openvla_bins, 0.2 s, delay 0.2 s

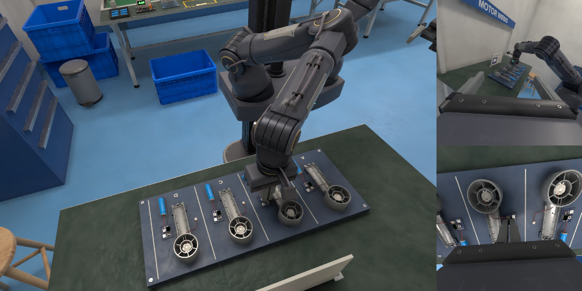R 123 128 628, 5 68 73, -95 25 -16, 4. L 571 -256 649, -75 55 -37, -66 -64 38, 110. Base. Camera 575, -6 -69 -72

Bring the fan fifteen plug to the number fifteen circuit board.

109 134 123 134 127 129 36 128 128 128 128 128 128 255 128 128 128
